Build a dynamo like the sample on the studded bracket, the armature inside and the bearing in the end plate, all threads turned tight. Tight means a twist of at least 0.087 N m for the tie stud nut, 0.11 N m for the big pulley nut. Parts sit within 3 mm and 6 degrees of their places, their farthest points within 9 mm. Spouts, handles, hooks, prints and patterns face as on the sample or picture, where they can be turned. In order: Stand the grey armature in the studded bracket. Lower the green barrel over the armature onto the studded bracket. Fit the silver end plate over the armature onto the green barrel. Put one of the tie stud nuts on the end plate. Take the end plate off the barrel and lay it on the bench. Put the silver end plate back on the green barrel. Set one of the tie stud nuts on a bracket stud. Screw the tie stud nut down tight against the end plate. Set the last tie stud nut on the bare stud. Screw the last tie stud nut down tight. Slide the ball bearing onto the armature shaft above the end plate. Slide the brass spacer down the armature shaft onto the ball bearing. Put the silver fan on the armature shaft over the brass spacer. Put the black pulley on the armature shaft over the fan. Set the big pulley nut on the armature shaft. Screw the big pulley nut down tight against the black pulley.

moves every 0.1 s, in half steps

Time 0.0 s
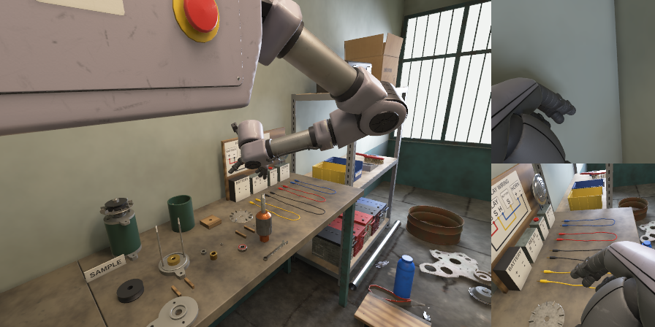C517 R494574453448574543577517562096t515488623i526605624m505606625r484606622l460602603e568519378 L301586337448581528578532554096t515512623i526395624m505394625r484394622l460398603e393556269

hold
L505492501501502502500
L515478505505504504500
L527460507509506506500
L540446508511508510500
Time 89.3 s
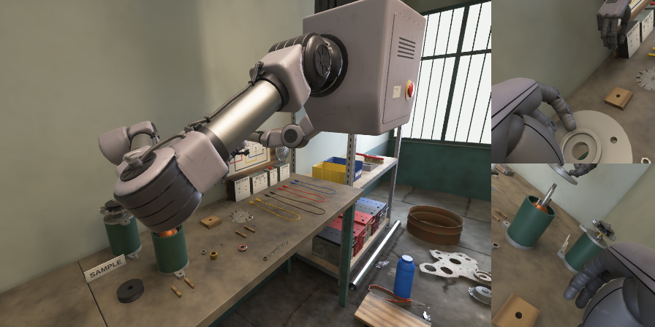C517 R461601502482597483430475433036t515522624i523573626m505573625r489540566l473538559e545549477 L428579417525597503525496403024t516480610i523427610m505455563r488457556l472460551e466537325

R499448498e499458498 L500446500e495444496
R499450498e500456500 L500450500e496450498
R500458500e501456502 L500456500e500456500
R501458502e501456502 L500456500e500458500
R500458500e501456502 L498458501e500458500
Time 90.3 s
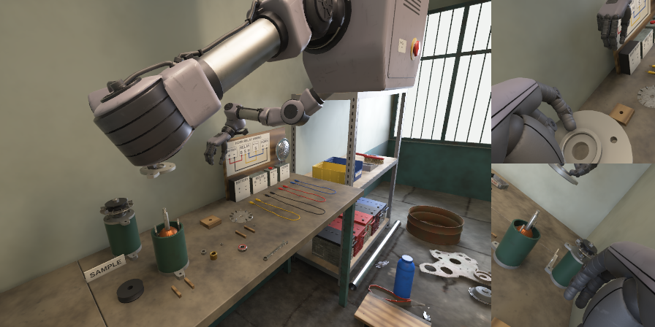C517 R461578502482597483430475433036t515522624i523573626m505573625r489540566l473538559e545527477 L428555418525597503525496403024t516480610i523427610m505455563r488457556l472460551e466513325

R500472500e500460504 L500472500e505472504
hold
L500498500
hold
hold
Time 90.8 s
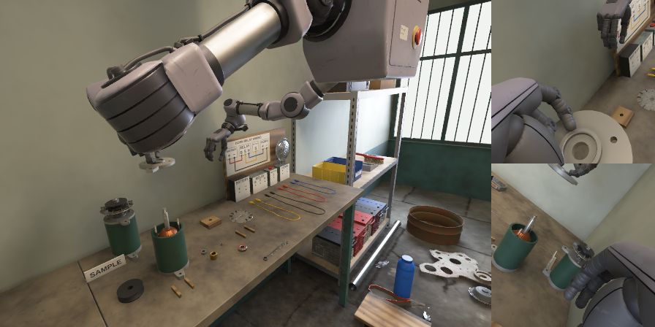C517 R461575502482597483430475433036t515522624i523573626m505573625r489540566l473538559e545522477 L428552417526597503525496403024t516480610i523427610m505455563r488457556l472460551e467510325

hold
L500504500500496500500
L500514500500492500500
L500532500500484500500
R498498501498500501500 L500548500500476500500
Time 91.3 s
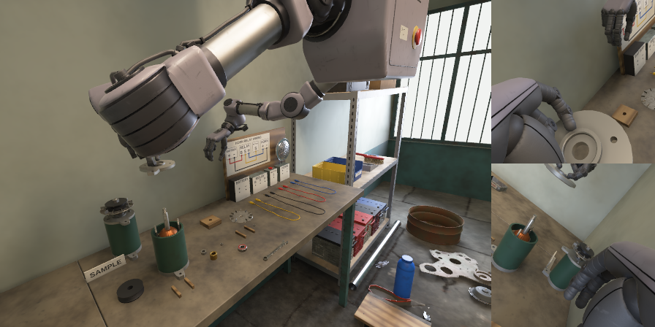C517 R461574502482597483430475433036t515522624i523573626m505573625r489540566l473538559e545522477 L428555417525597504531496405024t516480610i523427610m505455563r488457556l472460551e469512325

L499564498500470500500
L499576498500466500500
L502582499500464500500
L502580499500464500500
L500572500500468500500
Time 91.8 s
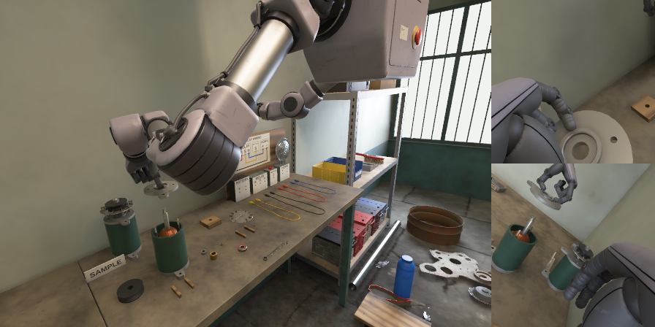C517 R461574502481597482430474433036t515522624i523573626m505573625r489540566l473538559e545521478 L428574417524596512557496418024t516480610i523427610m505455563r488457556l472460551e482528329

L499560498498472501500
L500540500498480501500
R499500498 L500524500500488500500
L498510501
hold
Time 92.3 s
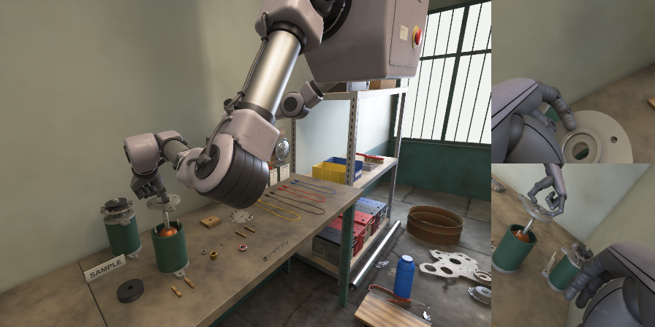C517 R461574502481597482430474433036t515522624i523573626m505573625r489540566l473538559e545522478 L428585418522596515569496428024t516481610i523427610m505455563r488457556l472460551e491536334

hold
hold
L499500498
L498504497
L497510495
L497514495
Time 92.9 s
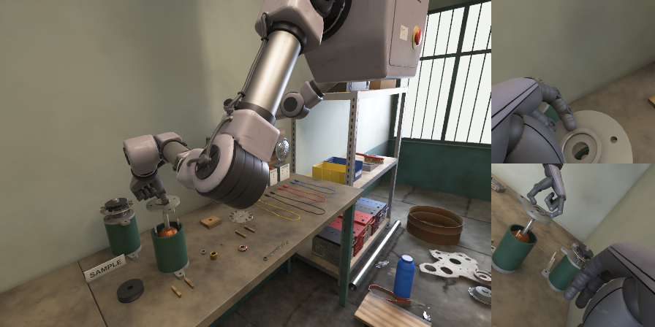C517 R461574502481597482430474433036t515522624i523573626m505573625r489540566l473538559e545522478 L428586417522596515569496428024t516481610i523427610m505455563r488457556l472460551e491536334

L498520497
L499526498
L500530500
L498530501
L498534501
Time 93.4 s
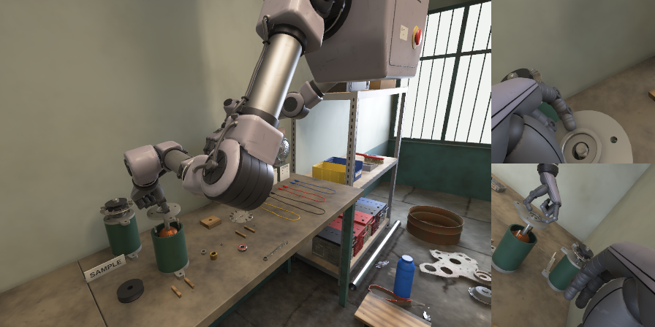C517 R461574502481597482430474433036t515522624i523573626m505573625r489540566l473538559e545522478 L427593417522596515569496428024t516481610i523427610m505455563r488457556l472460551e493539337

L500534500
L500532500
L498528501
L497520499
L499512498
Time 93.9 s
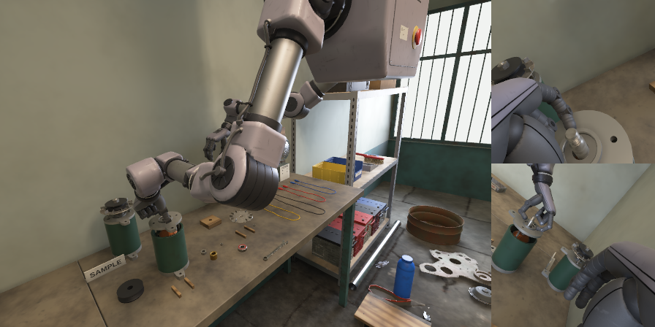C517 R461574502481597482430474433036t515522624i523573626m505573625r489540566l473538559e545522478 L427601417522596515569496428024t516481610i523427610m505455563r488457556l472460551e496542341

L499504498
L499504498498498501500
Lt502481493i498517493
L501504497
hold
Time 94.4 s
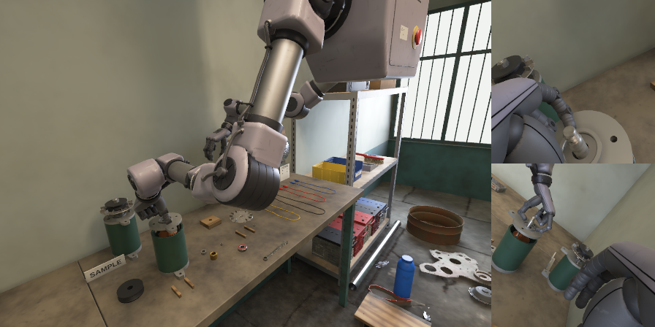C517 R461574502481597482430474433036t515522624i523573626m505573625r489540566l473538559e545522478 L427601417521597515569496428024t517481609i523427610m505455563r488457556l472460551e496542341

L502506499
hold
L500508500
L500510500
L501512497
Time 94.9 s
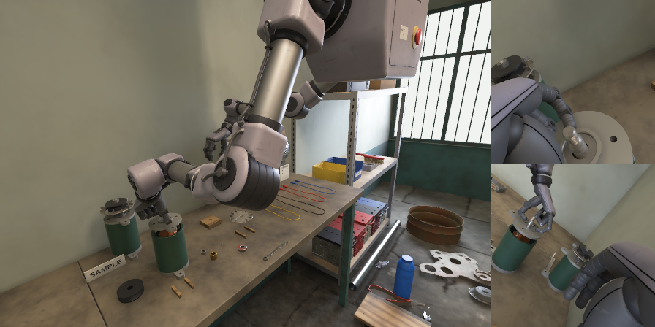C517 R461574502481597482430474433036t515522624i523573626m505573625r489540566l473538559e545522478 L427602417521597515569496428024t517481608i523427610m505455563r488457556l472460551e496542342

L501516497
L502520496
L502528496
L504534495t501481496i499517492
L504538495
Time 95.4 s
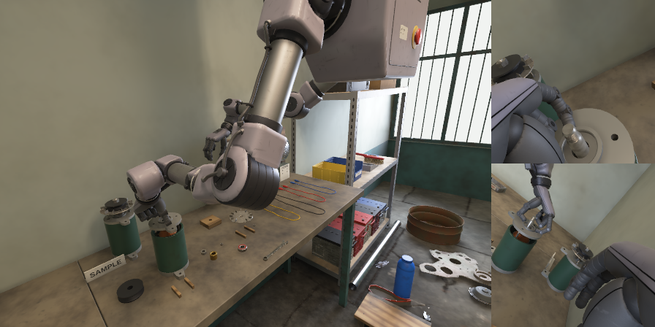C517 R461574502481597482430474433036t515522624i523573626m505573625r489540566l473538559e545521478 L426603417521597515569497428026t517483607i523428608m505455563r488457556l472460551e496543342

L507540496
hold
L508540493
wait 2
L509534495
L509528495
L509518495
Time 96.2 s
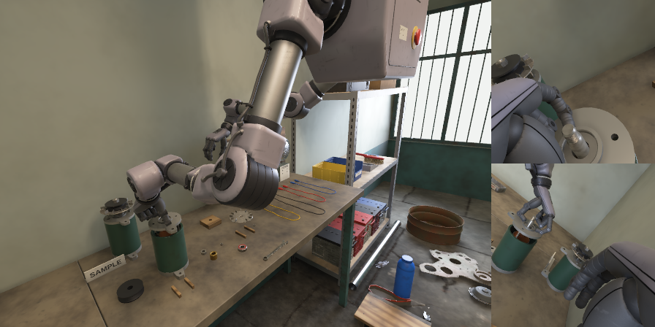C517 R461574502481597482430474433036t515522624i523573626m505573625r489540566l473538559e545522478 L426603417521597515569496428026t517483608i523428607m505455563r488457556l472460551e496543343

L509508495
L509496495
L507488496
L502484499
L498482501
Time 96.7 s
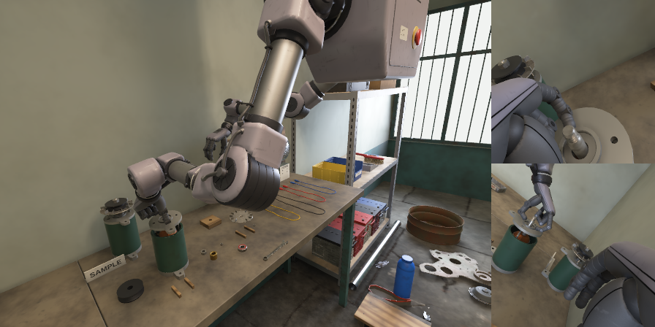C517 R461574502481597482430474433036t515522624i523573626m505573625r489540566l473538559e545522478 L427600417521597515570496428024t514481610i523428609m505455563r488457556l472460551e496542341

hold
hold
hold
hold
L499500498500496500500t505482493
L497504499500492500500
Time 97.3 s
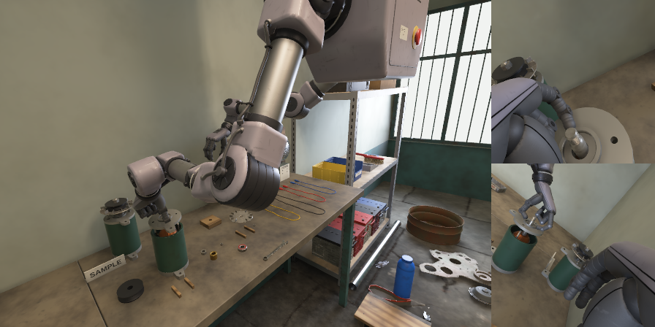C517 R461574502481597482430474433036t515522624i523573626m505573625r489540566l473538559e545522478 L427600416521597515571496430024t514480610i523428609m505455563r488457556l472460551e496542340

L498508501500490500500
L498510504500490500500
L497508502
L497508499500496500500
L498506497
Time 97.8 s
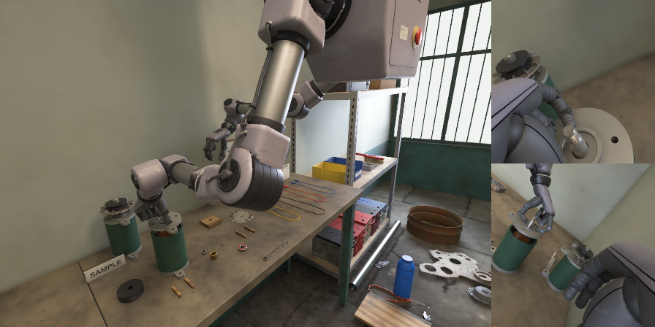C517 R461574502481597482430474433036t515522624i523573626m505573625r489540566l473538559e545522478 L427602417520597516575496434024t515481610i523427609m505455563r488457556l472460551e498543342

hold
L502504496t505482493i499517493
hold
L503506498
L503506501
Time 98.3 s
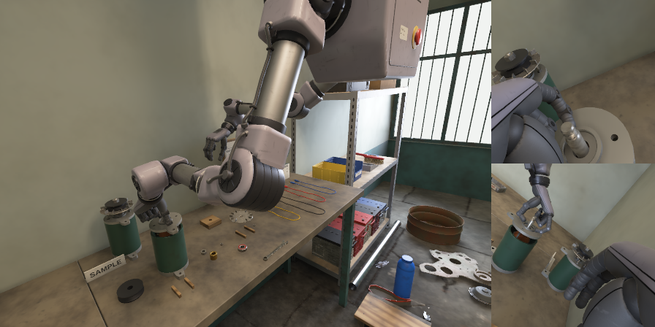C517 R461574502481597482430474433036t515522624i523573626m505573625r489540566l473538559e545522478 L427603417520597516575496434024t516480609i523427610m505455563r488457556l472460551e498543342

L501502502
L499502503
L498502504
L498504501
L500508500
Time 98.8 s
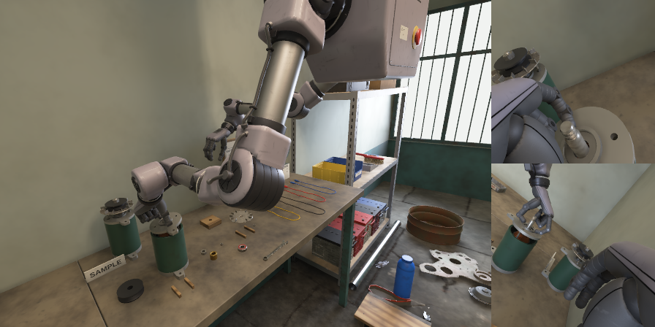C517 R461574502481597482430474433036t515522624i523573626m505573625r489540566l473538559e545522478 L427604417520597516575496434024t516481609i523427610m505455563r488457556l472460551e498544343

L502512499
L503518501
L503526501
L504528500500500500500
L507530500t500481496
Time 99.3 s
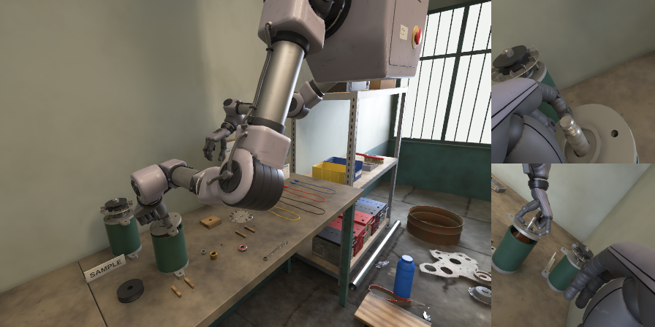C517 R461574502481597482430474433036t515522624i523573626m505573625r489540566l473538559e545521478 L426605417519597517575497434025t517482607i523428608m505455563r488457556l472460551e498544344

L507526500
L507526500
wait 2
L507522500i499515496
L509514499
L507506500
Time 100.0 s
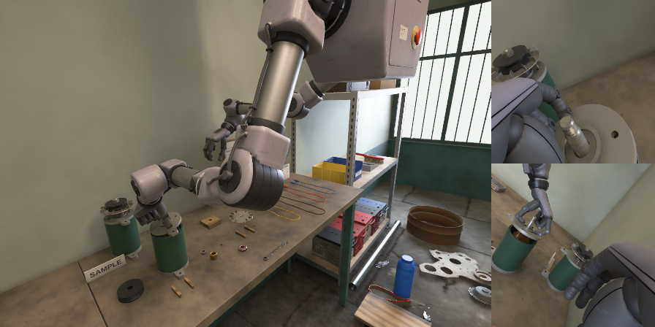C517 R461574502481597482430474433036t515522624i523573626m505573625r489540566l473538559e545522478 L426605417520597517575496434025t516483608i523429608m505455563r488457556l472460551e498544344

L507494500
L501478502t503481495i499516493
L500470500
L500476500
L498482501
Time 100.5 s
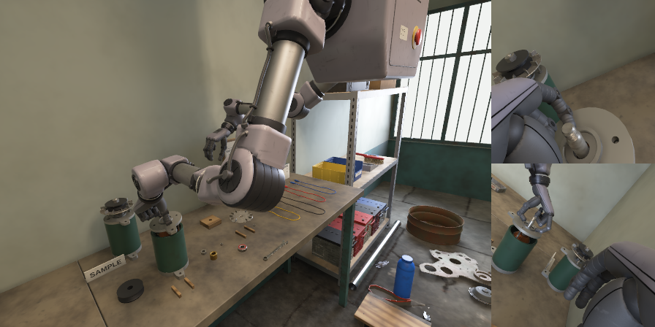C517 R461574502481597482430474433036t515522624i523573626m505573625r489540566l473538559e545522478 L427602417520597516575496434024t513480610i523428610m505455563r488457556l472460551e498543341

L498490501
hold
hold
hold
Lt506482493i499517492
L499500498500498500500
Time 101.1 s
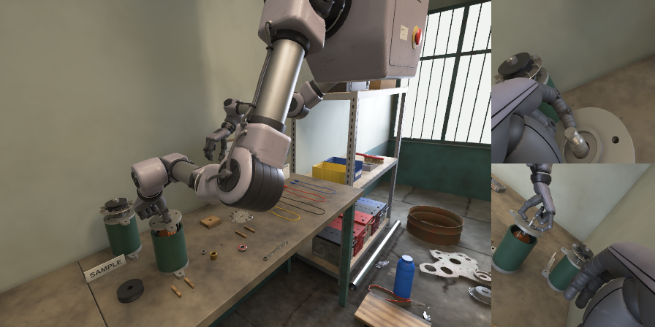C517 R461574502481597482430474433036t515522624i523573626m505573625r489540566l473538559e545522478 L427600417520597516575496434024t514480610i523428610m505455563r488457556l472460551e498543341

L497504499500496500500
L497506499500496500500
L497508502
L497508499
L499506498
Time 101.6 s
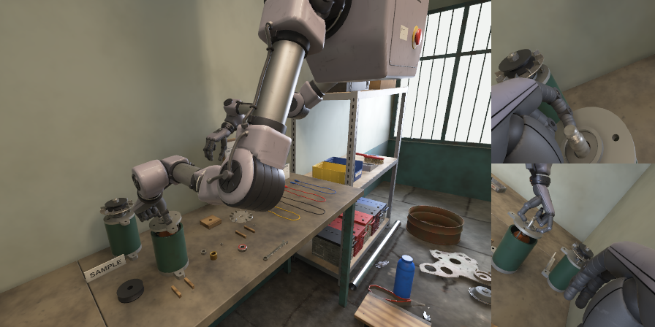C517 R461574502481597482430474433036t515522624i523573626m505573625r489540566l473538559e545522478 L426602417519597517576496435024t515481610i523428610m505455563r488457556l472460551e498543342

L501502495
L502502496
L503500498
L503502501
hold
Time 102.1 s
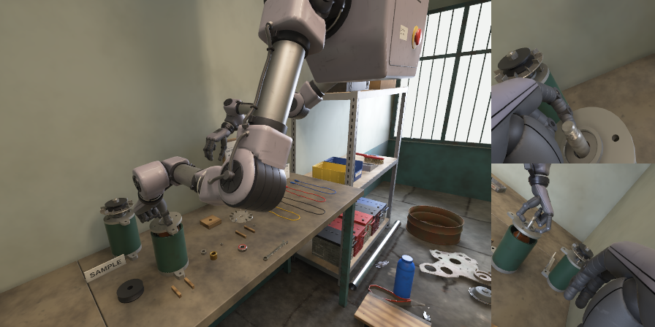C517 R461574502481597482430474433036t515522624i523573626m505573625r489540566l473538559e545522478 L427603416519597517576496435024t515480610i523428610m505455563r488457556l472460551e499543342

L499502503
hold
L498502504
L498504501
L499508498
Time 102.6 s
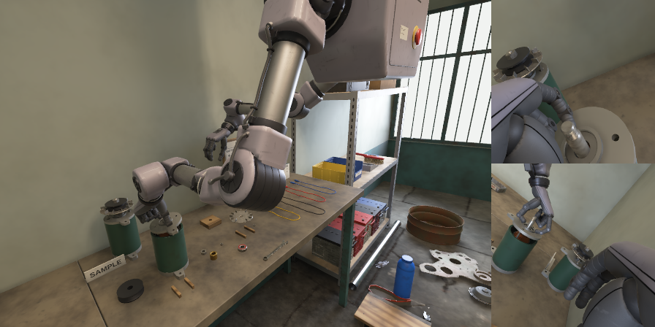C517 R461574502481597482430474433036t515522624i523573626m505573625r489540566l473538559e545522478 L426604417519597517576496435024t515481609i523428610m505455563r488457556l472460551e499544343

L501512497
L502518499
L504524500
L504528500
L506530499t501480495i499515494
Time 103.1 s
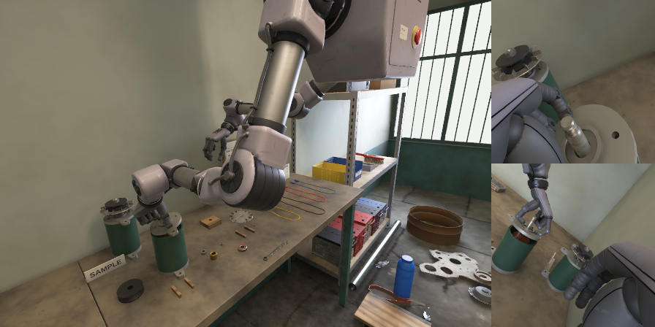C517 R461574502481597482430474433036t515522624i523573626m505573625r489540566l473538559e545521478 L426605417519597517576497435025t517482608i523429608m505455563r488457556l472460551e499544344

L506528499
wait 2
L506522499
L506516499
L506506499
L506494499
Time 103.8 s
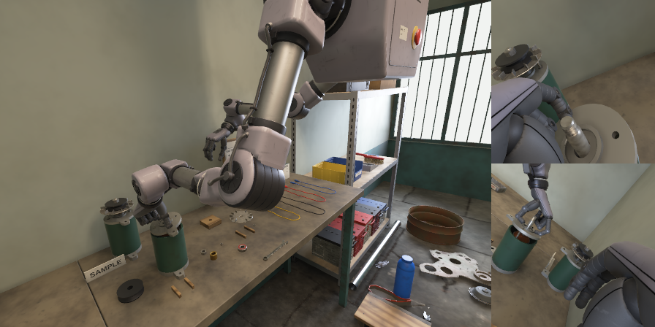C517 R461574502481597482430474433036t515522624i523573626m505573625r489540566l473538559e545522478 L426605417519597517576496435025t516482608i523429608m505455563r488457556l472460551e499544343

L506484499
L500474500
L500476500
L498482501
hold
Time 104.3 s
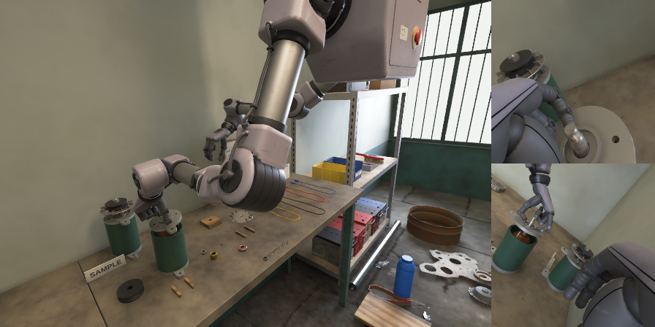C517 R461574502481597482430474433036t515522624i523573626m505573625r489540566l473538559e545522478 L427601416519597517576496436023t513480609i523428609m505455563r488457556l472460551e498543341

L498496501
Lt505482494i498517493
hold
hold
L500498500498500501500
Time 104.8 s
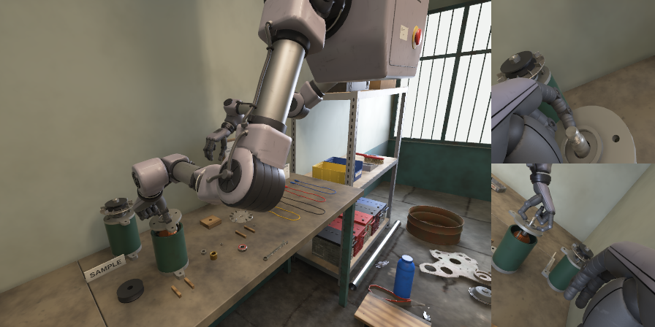C517 R461574502481597482430474433036t515522624i523573626m505573625r489540566l473538559e545522478 L427601417519597517576496435024t514480610i523428609m505455563r488457556l472460551e498543341

L500500500495498503500
L501500502491498505500
L501500502490498506500
L501502502490498506500
L500502500490498506500
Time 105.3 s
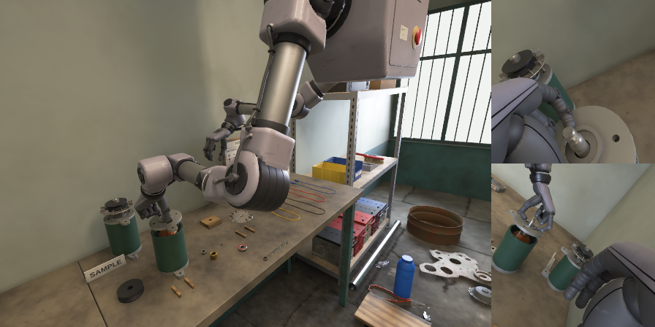C517 R461574502481597482430474433036t515522624i523573626m505573625r489540566l473538559e545522478 L427601416515598510577495437024t514480610i523428609m505455563r488457556l472460551e501545344

L500502500t505482493
L500502500
L500504500
hold
hold
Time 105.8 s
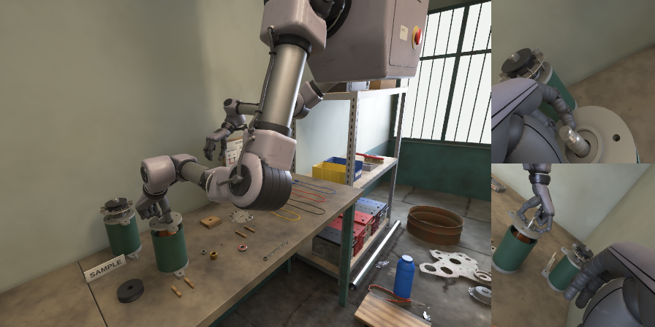C517 R461574502481597482430474433036t515522624i523573626m505573625r489540566l473538559e545522478 L427602416513599508578494437024t515480610i523428610m505455563r488457556l472460551e502546346

hold
hold
L502502499
hold
hold
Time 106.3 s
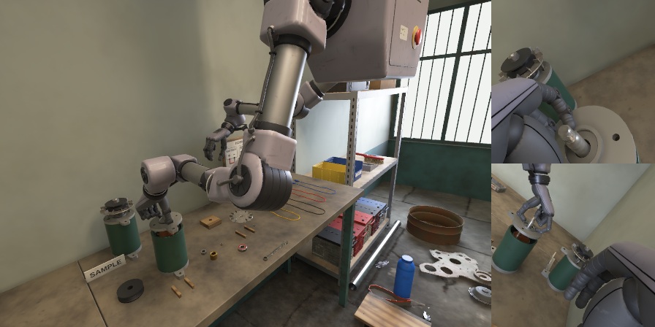C517 R461574502481597482430474433036t515522624i523573626m505573625r489540566l473538559e545522478 L427602416513599508578494437024t515480610i523428610m505455563r488457556l472460551e502546346

hold
L500500500
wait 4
Lt506482493
L502498499501502502500
L501498497501504502500
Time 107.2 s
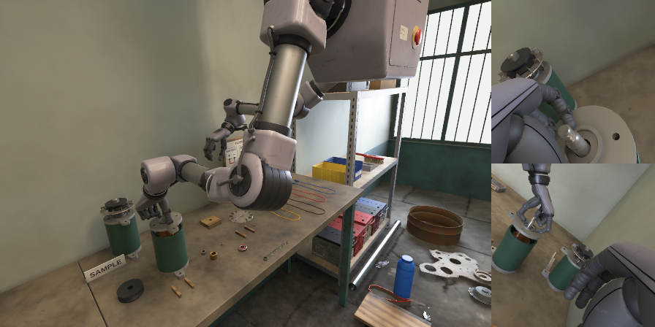C517 R461574502481597482430474433036t515522624i523573626m505573625r489540566l473538559e545522478 L427602416513599508577495437024t516480610i523427610m505455563r488457556l472460551e502546346

L502500499
L502502499498502501500
L502502499498500504500
hold
L502502499498498501500
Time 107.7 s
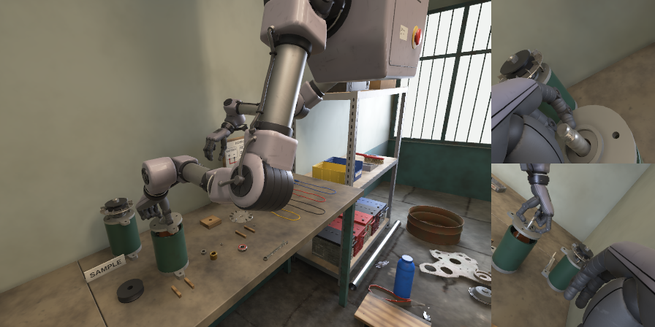C517 R461574502481597482430474433036t515522624i523573626m505573625r489540566l473538559e545522478 L427603416511599507577496436024t516480609i523427610m505455563r488457556l472460551e503546346

L502504499498498501500
L503506501497500502500
L503508501
L503508501498500501500
L504508500
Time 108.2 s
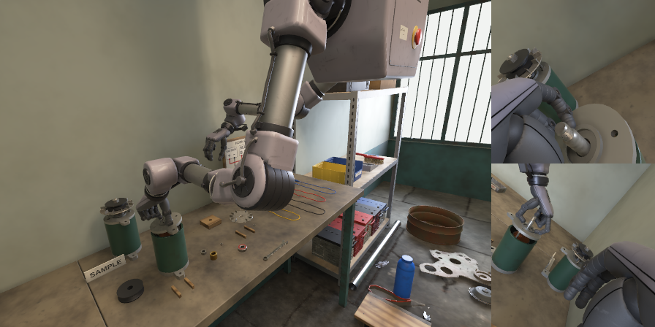C517 R461574502481597482430474433036t515522624i523573626m505573625r489540566l473538559e545522478 L426603416510599505577496436024t516480609i523427610m505455563r488457556l472460551e504547347

L504508500
L504506500500500500500
hold
hold
L504502500498500501500
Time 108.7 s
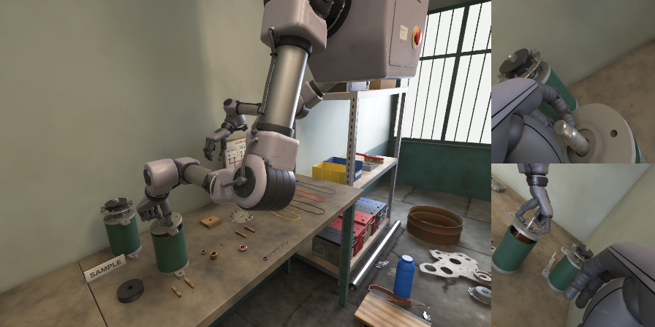C517 R461574502481597482430474433036t515522624i523573626m505573625r489540566l473538559e545522478 L427604416509599506577496436024t516480609i523427610m505455563r488457556l472460551e504547347

L503500501498500504500
L503496501495500508500
L505494501496502509500t505483495i498518491
L505492501496502509500
L504492500495502510500
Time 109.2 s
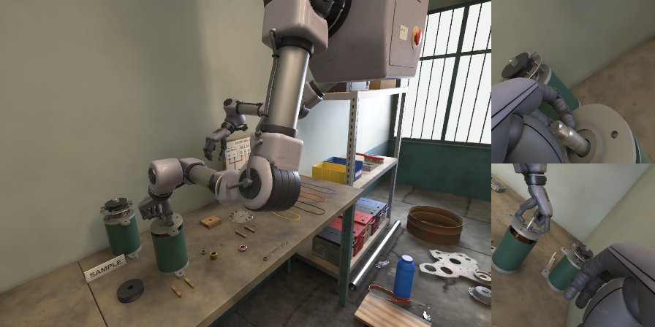C517 R461574502481597482430474433036t515522624i523573626m505573625r489540566l473538559e545522478 L427603416503600502576499435024t516480610i523427610m505455563r488457556l472460551e507548348

L503494501495502508500
L503496501497502507500
L503496501
hold
hold
